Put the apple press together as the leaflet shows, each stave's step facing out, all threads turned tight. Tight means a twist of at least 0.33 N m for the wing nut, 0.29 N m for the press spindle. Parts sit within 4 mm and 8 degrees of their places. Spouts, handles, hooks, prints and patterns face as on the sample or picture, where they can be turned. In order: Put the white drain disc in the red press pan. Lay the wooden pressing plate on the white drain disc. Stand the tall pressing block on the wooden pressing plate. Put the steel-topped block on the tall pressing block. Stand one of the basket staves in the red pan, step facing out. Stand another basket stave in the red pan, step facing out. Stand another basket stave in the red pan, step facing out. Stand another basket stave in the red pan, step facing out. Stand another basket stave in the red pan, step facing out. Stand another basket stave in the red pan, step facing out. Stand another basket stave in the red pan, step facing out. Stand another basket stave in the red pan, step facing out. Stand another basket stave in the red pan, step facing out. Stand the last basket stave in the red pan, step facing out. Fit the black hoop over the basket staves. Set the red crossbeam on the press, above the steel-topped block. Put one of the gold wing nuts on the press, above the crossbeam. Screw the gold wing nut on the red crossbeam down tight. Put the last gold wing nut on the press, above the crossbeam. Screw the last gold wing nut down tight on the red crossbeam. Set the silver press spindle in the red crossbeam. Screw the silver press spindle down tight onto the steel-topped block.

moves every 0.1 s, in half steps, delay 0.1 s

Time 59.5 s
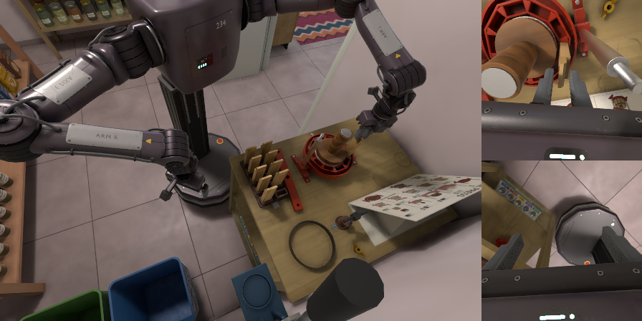C561 R466683320500600500407500537110e400584310 L625663370501600500600499510022e585572431

L445472431500444500500
L423484429500436500500
L406494437500432500500e481496460
L396500450500430500500e480486470
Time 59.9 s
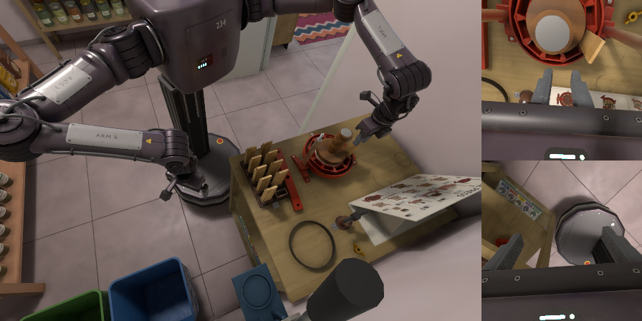C561 R466683320500600500407500537110e400584310 L614656356500600500588500547025e582571423

L391504461500430500500e485492477
L391508468498430501500e486496475
L389512469498430501500e483494473
L389512472500430500500e481502467
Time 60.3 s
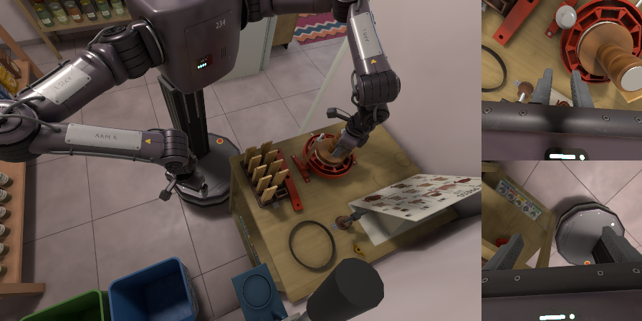C561 R466683320500600500407500537110e400584310 L591657346500600500552500585025e579568418

L389514472500430500500e478504462
L391516475498430501500e476506459
L392518477498432501500e474514457
L404518481498440501500e472512456
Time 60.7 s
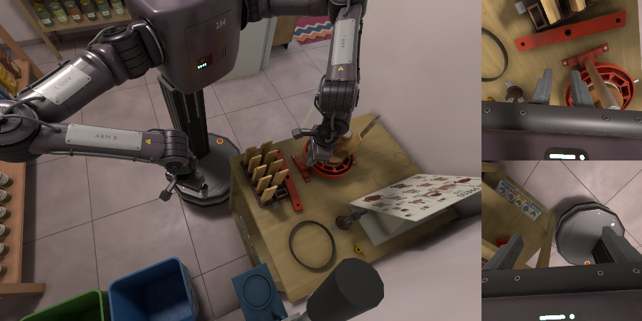C561 R466683320500600500407500537110e400584310 L566660340501600500502500600025e574568411

L424520485501450502500e473512462
L454522492501466502500e480512473
L480524499498482501500
L494514502
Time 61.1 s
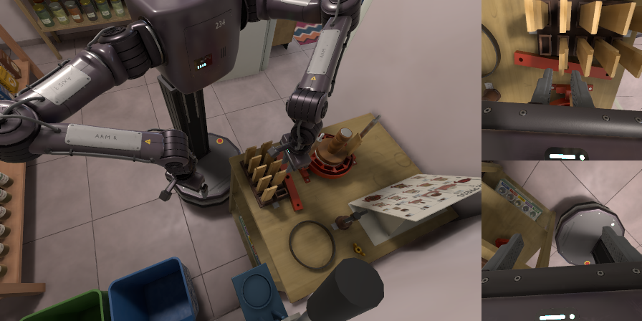C561 R466683320500600500407500537110e400584309 L549665336500600500466500594025e569571403

L499504503
hold
hold
hold
